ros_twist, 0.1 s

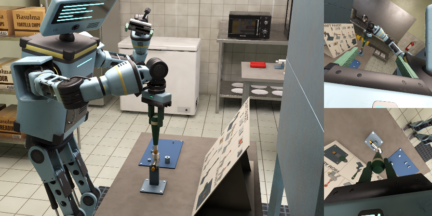R 549 -351 259, -1 -2 -100, -87 50 0, 34. L 337 168 506, 21 -97 -12, -94 -23 25, 110. Base. Camera 875 -1691 823, -21 92 -35, 98 22 1

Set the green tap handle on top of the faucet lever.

right_twist: {linear: {x: 0.003, y: 0.002, z: -0.002}, angular: {x: -0.01, y: 0.00, z: -0.36}}
right_gripper: {position: 0.000}
left_twist: {linear: {x: 0.000, y: 0.000, z: 0.000}, angular: {x: 0.00, y: 0.00, z: 0.00}}
left_gripper: {position: 0.110}
cmd_vel: {linear: {x: 0.000, y: 0.000}, angular: {z: 0.00}}
